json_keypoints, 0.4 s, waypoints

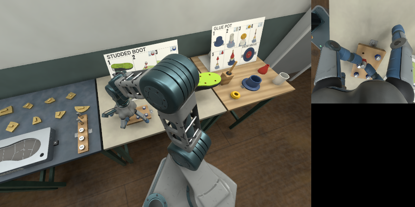R 228 463 844, 0 0 -100, 97 24 0, 15, tips 0 -17 127, 104 0 153, 0 17 127, -103 0 153. Base. Head 25 57. Camera 3 193 1493, 49 23 -84, 43 -90 0
{"arm": {"points": [227.5, 462.2, 963.8, 211.1, 458.6, 843.8, 244.8, 467.0, 843.9], "thumb": [0.0, -16.5, 127.0], "index": [104.5, 0.0, 152.6], "middle": [0.0, 17.3, 127.1], "ring": [-103.2, 0.0, 152.8]}, "base": [0.0, 0.0, 0.000], "head": [0.441, 1.003]}

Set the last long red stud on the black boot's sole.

{"arm": {"points": [239.6, 449.1, 1048.6, 225.5, 441.2, 928.6, 253.9, 456.4, 928.6], "thumb": [0.0, -15.4, 126.5], "index": [106.5, 0.0, 150.8], "middle": [0.0, 14.3, 125.3], "ring": [-106.2, 0.0, 151.6]}, "base": [-0.1, 0.0, 0.001]}
